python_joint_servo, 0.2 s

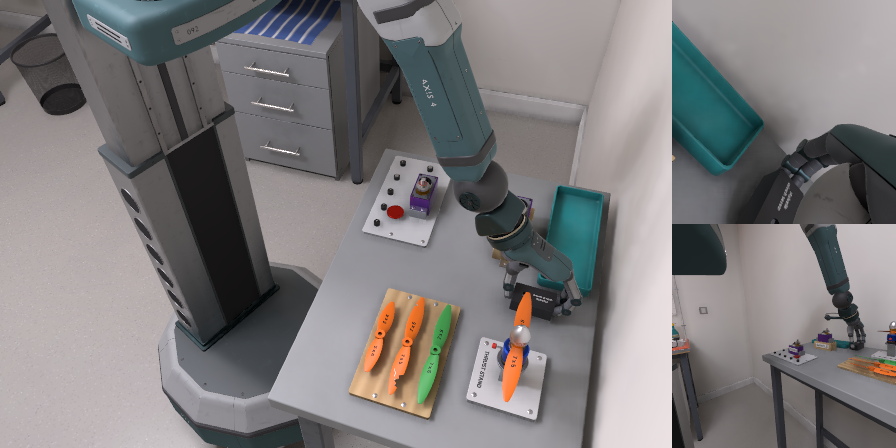R joints -12 82 73 -13 -11, 683 145 34, 4 -11 -99, 93 36 0, 59, tips 15 8 124, 24 82 125, 7 82 125. Torso joints 905. Base. Camera 869 -433 844, -49 45 -75, 72 69 -6
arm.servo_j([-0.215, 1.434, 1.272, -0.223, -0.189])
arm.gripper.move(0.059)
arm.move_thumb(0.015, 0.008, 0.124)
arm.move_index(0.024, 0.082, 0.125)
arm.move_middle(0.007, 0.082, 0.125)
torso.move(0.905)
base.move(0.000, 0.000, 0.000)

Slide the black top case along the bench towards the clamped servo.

arm.servo_j([-0.221, 1.368, 1.477, -0.361, -0.192])
arm.gripper.move(0.044)
arm.move_thumb(0.017, 0.034, 0.121)
arm.move_index(0.023, 0.068, 0.123)
arm.move_middle(0.006, 0.068, 0.122)
